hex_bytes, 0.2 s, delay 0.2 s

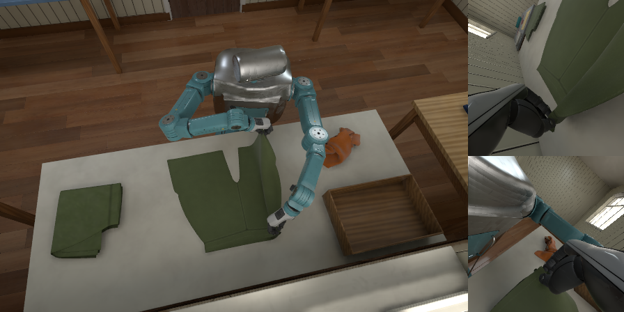R 158 1030 641, 16 98 9, 96 -18 20, 0, tips 13 45 121, 17 58 125, 4 57 124. L 215 1124 221, 20 92 -34, 95 -9 31, 0, tips 17 -41 123, 21 -57 125, 4 -54 124. Base. Camera 1208, 2 89 45, 100 -3 0

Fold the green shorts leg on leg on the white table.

800800800800800800FFF800800800800800800800800800800800800800800800FFF800800800800800800800800800800800800
